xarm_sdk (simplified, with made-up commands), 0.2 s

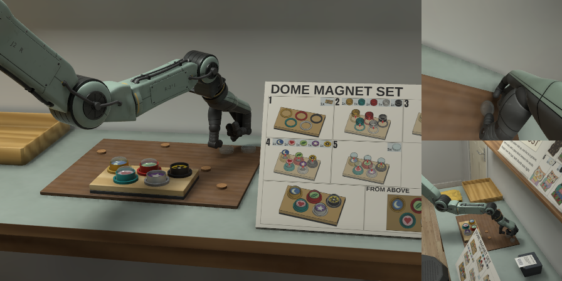R 758 -313 28, 0 0 -100, 93 -38 0, 26, tips 22 25 129, 22 87 131, 8 52 89, -13 49 79. Base. Camera -882 -771 622, 90 28 -32, 28 -96 -3
arm.set_servo_cartesian([757.9, -313.0, 28.1, -179.8, -0.2, 67.9])
arm.set_gripper_position(191)
arm.move_thumb(22.3, 24.7, 128.7)
arm.move_index(22.1, 87.2, 130.6)
arm.move_middle(8.3, 52.3, 89.5)
arm.move_ring(-13.3, 48.8, 79.4)
base.move(0.0, 0.0, 0.0)

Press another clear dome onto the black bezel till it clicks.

arm.set_servo_cartesian([757.9, -312.5, 25.3, -179.7, -0.2, 68.0])
arm.set_gripper_position(192)
arm.move_thumb(21.5, 24.6, 128.5)
arm.move_index(21.9, 87.3, 130.6)
arm.move_middle(8.3, 52.2, 89.1)
arm.move_ring(-13.3, 48.8, 78.8)
